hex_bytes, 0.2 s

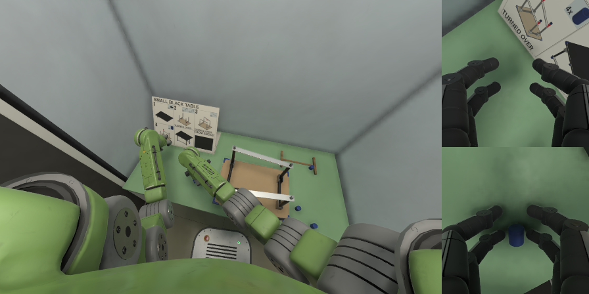R -129 809 329, 3 100 2, 53 0 -85, 30, tips 19 -23 147, 18 22 147, -18 22 146, -18 -22 146. L -343 707 491, -15 87 47, 81 -17 56, 41, tips 19 29 147, 18 -29 147, -18 -28 147, -18 29 147. Base. Camera 831, 0 83 56, 100 0 0

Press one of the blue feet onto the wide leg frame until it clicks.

802800823800800800BF6800800800800800800800800800800800800800800800800800800AA7800800800800800800800800800800800800800800800
